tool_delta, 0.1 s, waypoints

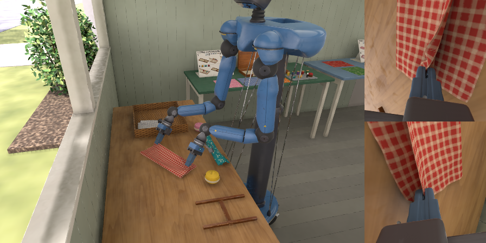R -178 896 1370, -47 77 -44, -56 -64 -52, 2. L 19 895 1138, -47 77 -44, 56 64 52, 2. Base. Camera 929, -1 48 88, 100 2 0

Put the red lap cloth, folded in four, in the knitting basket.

R500497500499500500518 L500503501500500500526 B500500500
